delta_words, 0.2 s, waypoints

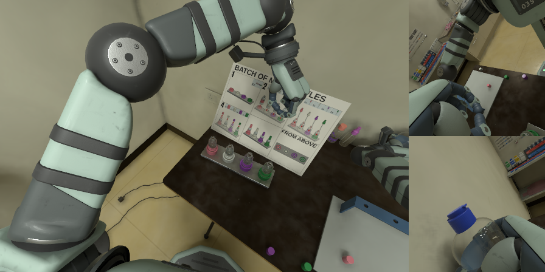R 706 515 382, 64 11 76, 76 1 -65, 41, tips 12 12 103, 15 67 104, 5 65 105, -10 68 102. L 173 302 303, 0 100 0, -57 0 82, 0, tips 14 -32 89, 18 -43 90, 6 -38 52, -9 -36 46. Base. Head 13 52. Camera 650, 0 79 61, 100 0 0

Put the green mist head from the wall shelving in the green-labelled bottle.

R right 1 down 25 away 2 tipaway 0 close 15t503528494i501482498m501493498r500494499 L right 0 tipaway 0t503485490i503514489m500501504r500501502 B500500500 E500499
